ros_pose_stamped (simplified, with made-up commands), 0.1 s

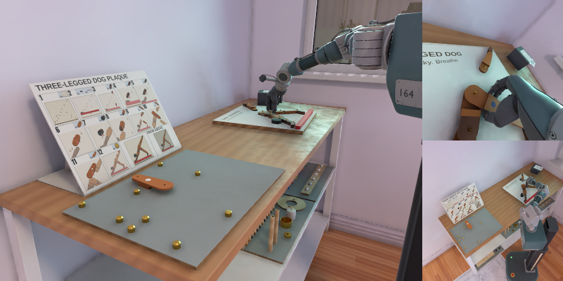R -95 -845 35, 1 0 -100, -24 -97 0, 33, tips 15 21 125, 24 70 126, 6 69 125, -10 43 56, -22 42 51. Base. Camera 752 443 368, -36 -88 -31, -93 38 0
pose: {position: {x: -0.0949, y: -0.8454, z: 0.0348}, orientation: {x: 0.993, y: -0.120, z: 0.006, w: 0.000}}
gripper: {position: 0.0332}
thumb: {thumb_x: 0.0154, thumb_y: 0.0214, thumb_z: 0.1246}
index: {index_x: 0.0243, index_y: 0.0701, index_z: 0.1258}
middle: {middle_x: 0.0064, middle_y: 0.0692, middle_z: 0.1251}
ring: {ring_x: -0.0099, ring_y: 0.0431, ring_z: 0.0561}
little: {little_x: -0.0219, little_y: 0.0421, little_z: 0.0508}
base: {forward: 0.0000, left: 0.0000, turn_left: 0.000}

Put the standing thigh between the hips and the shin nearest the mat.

pose: {position: {x: -0.0951, y: -0.8452, z: 0.0328}, orientation: {x: 0.993, y: -0.120, z: 0.005, w: -0.001}}
gripper: {position: 0.0340}
thumb: {thumb_x: 0.0154, thumb_y: 0.0206, thumb_z: 0.1246}
index: {index_x: 0.0243, index_y: 0.0711, index_z: 0.1258}
middle: {middle_x: 0.0064, middle_y: 0.0702, middle_z: 0.1251}
ring: {ring_x: -0.0100, ring_y: 0.0433, ring_z: 0.0561}
little: {little_x: -0.0216, little_y: 0.0421, little_z: 0.0507}
